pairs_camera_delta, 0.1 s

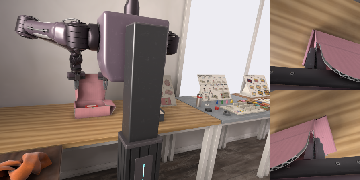R -227 -18 1187, -11 90 41, 99 5 16, 2. L -418 -13 1112, -13 90 40, 83 -12 55, 2. Base. Camera 1261, 6 -97 -23

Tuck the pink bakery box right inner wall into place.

R: position x=-2 y=-8 z=+13 rotation rx=-4.2 ry=-6.3 rz=-4.1 grip=-2 | L: position x=-7 y=-5 z=+7 rotation rx=-4.9 ry=+5.1 rz=+0.0 grip=-2 | base forward=+0 left=+0 turn_left=+0.0
